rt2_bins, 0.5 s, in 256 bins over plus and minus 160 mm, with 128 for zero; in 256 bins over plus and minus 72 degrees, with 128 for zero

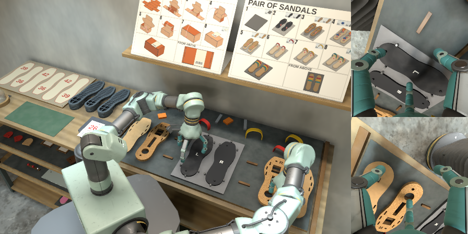R 581 -239 69, -16 -3 -99, -62 78 8, 113, tips 0 -65 147, 56 32 147, -56 32 147. L 442 157 68, -15 -10 -98, -10 99 -8, 112, tips 0 65 147, 55 -32 146, -55 -32 147. Base. Camera -70 -637 1076, 37 66 -65, 86 -51 -2

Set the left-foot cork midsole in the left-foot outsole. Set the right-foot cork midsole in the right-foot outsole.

0 160 190 123 130 117 127 45 128 128 128 128 128 128 128 128 128 84 199 127 136 120 152 46 128 128 128 128 128 128 128 128 128 128 128 128
